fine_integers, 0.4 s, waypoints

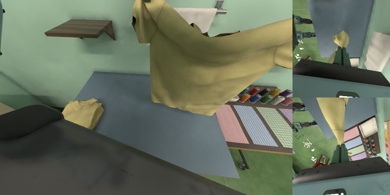R 509 -230 491, 0 0 -100, 100 2 0, 4. L 509 143 490, -1 0 -100, 100 1 -1, 3. Base. Head 20 52. Camera 179 25 518, 58 22 -78, 35 -94 0
50859,-23012,49109,22007,22384,-4,359,50877,14267,49010,-22067,-22342,127,270,0,0,0,3526,9004

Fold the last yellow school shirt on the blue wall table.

50860,-22910,49142,21999,22380,-32,647,50877,14373,49007,-22084,-22349,124,0,-604,6326,-2374,3512,8984
